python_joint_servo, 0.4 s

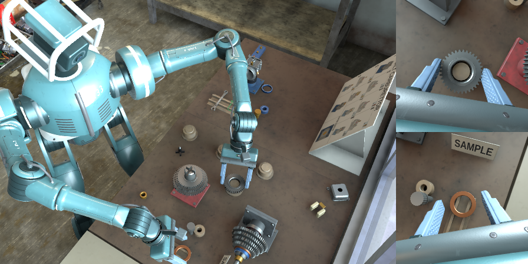R joints 106 0 -119 54 -50 48 -18, 618 86 53, 25 44 -86, 87 -50 0, 65. L joints -48 109 41 103 -69 51 -20, 497 343 42, 37 -33 -87, -65 -76 1, 69. Torso joints 259. Base. Camera 1018 -89 1172, -53 30 -79, 49 87 0
right.servo_j([1.843, -0.009, -2.075, 0.939, -0.881, 0.839, -0.310])
right.gripper.move(0.065)
left.servo_j([-0.841, 1.898, 0.715, 1.795, -1.212, 0.883, -0.347])
left.gripper.move(0.069)
torso.move(0.259)
base.move(0.000, 0.000, 0.000)

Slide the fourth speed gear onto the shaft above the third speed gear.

right.servo_j([1.844, -0.007, -2.075, 0.941, -0.881, 0.838, -0.309])
left.servo_j([-0.717, 1.911, 0.744, 1.786, -1.160, 1.020, -0.318])
left.gripper.move(0.060)
